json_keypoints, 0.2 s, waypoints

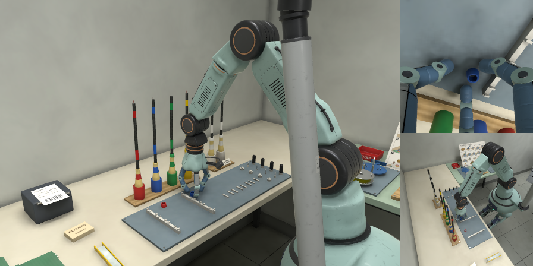R 419 22 17, 0 0 -100, 11 99 0, 39, tips 0 -27 147, 24 14 147, -24 14 147. Base. Camera -342 762 603, 67 -67 -33, -71 -71 1
{"arm": {"points": [418.8, 22.0, 137.3, 416.0, -7.3, 17.3, 422.3, 51.0, 17.2], "thumb": [0.0, -27.3, 146.9], "index": [23.7, 13.7, 146.9], "middle": [-23.7, 13.7, 146.8]}, "base": [0.0, 0.0, 0.000]}

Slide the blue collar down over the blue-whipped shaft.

{"arm": {"points": [418.7, 22.1, 137.4, 416.6, -3.7, 17.4, 421.8, 47.4, 17.4], "thumb": [0.0, -27.0, 146.1], "index": [19.5, 10.9, 148.5], "middle": [-19.5, 10.9, 148.4]}, "base": [-0.2, -0.1, 0.000]}
